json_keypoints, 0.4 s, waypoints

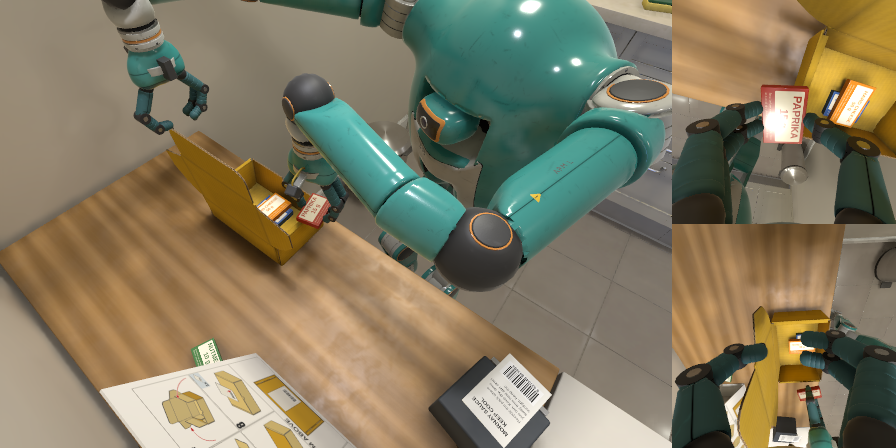R 567 -274 225, -3 6 -100, -96 -29 1, 32, tips 0 -25 129, 12 24 131, -12 24 131. L 425 -38 118, 0 0 -100, 50 -87 0, 43, tips 0 30 145, 12 -30 146, -12 -30 146. Base. Camera 645 347 655, -34 -49 -80, -83 56 1
{"right": {"points": [570.3, -280.9, 344.5, 592.0, -266.3, 224.5, 542.3, -281.4, 224.9], "thumb": [0.0, -25.1, 129.3], "index": [11.5, 24.2, 130.8], "middle": [-11.5, 23.6, 130.8]}, "left": {"points": [424.7, -38.7, 238.1, 440.2, -65.6, 118.0, 409.0, -11.3, 118.2], "thumb": [0.0, 29.8, 144.9], "index": [11.5, -30.1, 146.1], "middle": [-11.5, -29.8, 146.0]}, "base": [0.0, 0.0, 0.000]}

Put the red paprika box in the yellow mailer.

{"right": {"points": [570.3, -281.2, 344.5, 591.9, -266.5, 224.5, 542.4, -281.6, 225.0], "index": [11.5, 24.2, 130.9], "middle": [-11.5, 23.0, 130.0]}, "left": {"points": [455.8, -137.8, 233.1, 462.8, -161.2, 113.2, 448.5, -115.4, 113.1], "thumb": [0.0, 18.2, 141.9], "index": [11.5, -19.4, 144.0], "middle": [-11.5, -19.9, 144.0]}, "base": [0.1, -0.1, 0.000]}
